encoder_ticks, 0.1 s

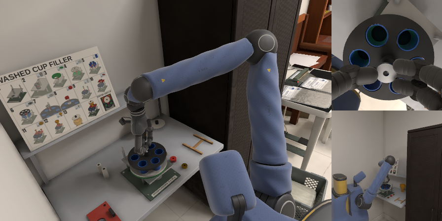R joints 156 21 -116 114 -64 55 -130, 544 -11 184, 0 0 -100, 68 -74 0, 19, tips 0 -24 159, 15 17 160, -15 19 160. Torso joints 287. Base. Camera -143 290 838, 71 -45 -54, -58 -81 -10
3823,2282,732,3347,1317,2678,565,19,0,-24,159,15,17,160,-15,19,160,287,0,0,2048

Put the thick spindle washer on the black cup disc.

3817,2292,732,3345,1320,2685,563,4,0,-22,158,15,15,158,-15,17,159,287,0,0,2048
